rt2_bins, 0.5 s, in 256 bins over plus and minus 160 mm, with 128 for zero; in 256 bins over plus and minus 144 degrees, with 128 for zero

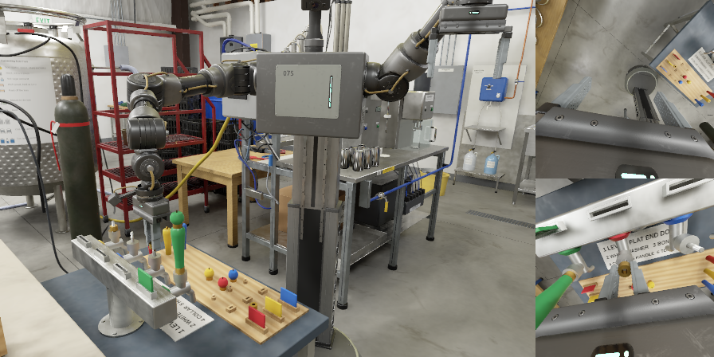R 593 -292 235, 0 0 -100, -47 -88 0, 21. L 493 397 671, 0 0 -100, 0 -100 0, 110. Base. Camera 1350 267 655, -92 -30 -26, -31 95 1

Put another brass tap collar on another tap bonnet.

0 127 128 118 128 128 128 255 128 128 128 128 128 128 0 128 128 128
